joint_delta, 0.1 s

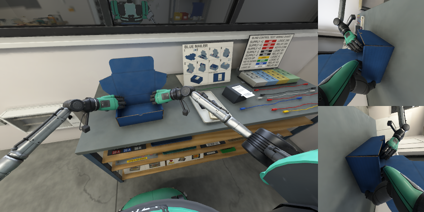R joints 38 37 -38 90 76 -46 -90, 593 -114 41, 68 10 -72, -9 99 5, 23, tips 15 29 124, 21 67 125, 4 67 125, -12 68 122, -27 69 110. L joints 38 42 -40 94 75 -43 -85, 588 135 46, 69 -6 -72, 4 100 -4, 28, tips 16 -41 124, 21 -85 125, 4 -83 124, -12 -81 122, -28 -94 108. Torso joints 289. Base. Head -12 41. Camera 117 -17 496, 68 -15 -72, -20 -98 2

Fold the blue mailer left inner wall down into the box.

R533515503539485442590532t500481500i500518500m500516500r500513500l500514500 L535514506536488437585532t499524502i500493500m500492501r500493500l500493497
